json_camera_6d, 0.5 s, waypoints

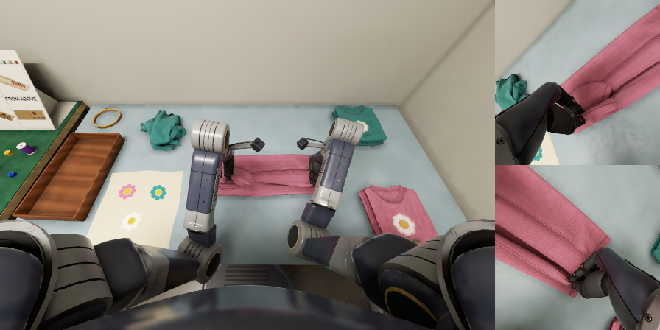R 243 60 668, 0 92 39, 0 -39 92, 0, tips 13 41 124, 21 49 125, 3 48 126, -12 47 121, -28 49 110. L -61 33 598, 0 79 62, 0 62 -79, 0, tips 14 -39 125, 21 -51 126, 4 -50 125, -13 -47 122, -28 -49 109. Base. Head 0 58. Camera 630, 0 -53 -85
{"right": {"position": [0.243, 0.060, 0.668], "rotation": [-1.000, 0.003, -0.003, -0.004, -0.394, 0.919], "gripper": 0.000, "thumb": [0.013, 0.041, 0.124], "index": [0.021, 0.049, 0.125], "middle": [0.003, 0.048, 0.126], "ring": [-0.012, 0.047, 0.121], "little": [-0.028, 0.049, 0.110]}, "left": {"position": [-0.061, 0.033, 0.598], "rotation": [1.000, -0.002, 0.000, 0.001, 0.617, -0.787], "gripper": 0.000, "thumb": [0.014, -0.039, 0.125], "index": [0.021, -0.051, 0.126], "middle": [0.004, -0.050, 0.125], "ring": [-0.013, -0.047, 0.122], "little": [-0.028, -0.049, 0.109]}, "base": [0.000, 0.000, 0.000], "head": [-0.001, 1.012]}

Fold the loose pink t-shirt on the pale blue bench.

{"right": {"position": [0.243, 0.060, 0.668], "rotation": [-1.000, 0.003, -0.003, -0.004, -0.394, 0.919], "gripper": 0.000, "thumb": [0.019, 0.074, 0.108], "index": [0.019, 0.030, 0.117], "middle": [0.005, 0.038, 0.121], "ring": [-0.012, 0.047, 0.121], "little": [-0.028, 0.049, 0.110]}, "left": {"position": [-0.061, 0.048, 0.580], "rotation": [1.000, -0.001, 0.000, 0.001, 0.628, -0.778], "gripper": 0.000, "thumb": [0.019, -0.072, 0.108], "index": [0.019, -0.032, 0.117], "middle": [0.005, -0.042, 0.121], "ring": [-0.013, -0.047, 0.122], "little": [-0.027, -0.049, 0.109]}, "base": [0.000, 0.000, 0.000], "head": [-0.002, 1.012]}
